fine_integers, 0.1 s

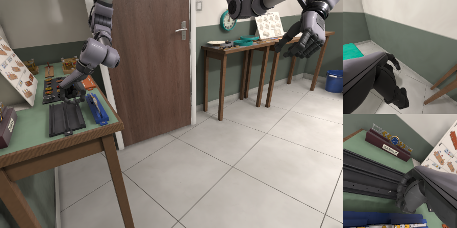R 255 -511 884, 1 -3 -100, -20 -98 3, 0, tips 15 40 108, 21 51 110, 5 44 72, -11 40 64, -27 38 58. L 608 106 1056, -28 -57 -77, -93 35 7, 32, tips 15 -14 109, 24 -79 111, 5 -43 74, -11 -40 66, -27 -38 59. Base. Camera 1064 -370 1197, -85 26 -47, 32 94 -6
25469,-51122,88420,30958,-3061,140,0,1529,3953,10850,2124,5148,10973,500,4363,7184,-1136,4021,6392,-2711,3777,5776,60757,10648,105617,14480,-20432,4306,3200,1517,-1393,10938,2378,-7856,11063,500,-4330,7415,-1128,-3981,6589,-2712,-3796,5921,0,0,0

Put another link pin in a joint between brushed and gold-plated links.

25468,-51124,89220,30947,-3060,132,8,1598,4136,10792,2125,4961,10885,500,4359,7191,-1132,4020,6399,-2709,3776,5753,60752,10654,105618,14475,-20422,4307,3241,1525,-1385,10945,2337,-7883,11036,500,-4330,7426,-1134,-3980,6599,-2719,-3794,5929,5,-8,-1
